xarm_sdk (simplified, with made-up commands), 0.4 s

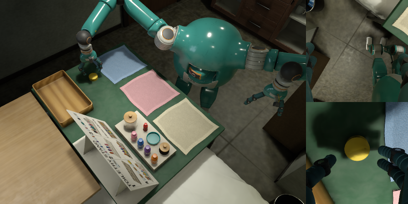R 280 -607 66, 0 0 -100, -76 65 0, 66, tips 0 -42 145, 12 41 146, -12 41 147. L 331 301 223, 0 0 -100, 0 -100 0, 126, tips 0 75 145, 12 -74 147, -12 -74 147. Base. Camera 1060 -30 1057, -57 -14 -81, -31 95 5
right.set_servo_cartesian([280.2, -606.7, 66.3, 179.9, -0.1, -130.5])
right.set_gripper_position(442)
right.move_thumb(0.0, -42.0, 145.3)
right.move_index(11.5, 40.5, 146.4)
right.move_middle(-11.5, 40.7, 146.7)
left.set_servo_cartesian([331.3, 301.3, 222.8, 179.9, 0.0, 0.1])
left.set_gripper_position(850)
left.move_thumb(0.0, 75.1, 145.4)
left.move_index(11.5, -74.0, 146.6)
left.move_middle(-11.5, -74.0, 146.6)
base.move(0.0, 0.0, 0.0)

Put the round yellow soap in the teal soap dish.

right.set_servo_cartesian([280.9, -607.5, 47.6, 180.1, -0.2, -130.6])
right.set_gripper_position(444)
right.move_thumb(0.0, -41.6, 145.2)
right.move_index(11.5, 40.4, 146.3)
right.move_middle(-11.5, 40.6, 146.6)
left.set_servo_cartesian([330.9, 301.7, 222.8, 179.9, 0.0, 0.1])
base.move(0.1, 0.0, 0.0)
